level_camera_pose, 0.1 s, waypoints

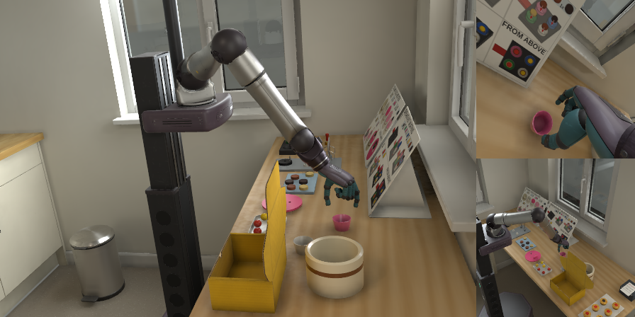R 260 629 1331, 0 100 1, 94 0 -34, 46, tips 15 5 125, 15 89 125, 6 43 74, -10 40 66, -21 39 60. Base. Camera 719, -3 32 95, 100 10 0
R565657583500600501594500466046t500500500i500500500m500500500r500500500l500500500 B500500500

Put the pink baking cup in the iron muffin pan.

R565658582500600501594500465047m500500499r500500499
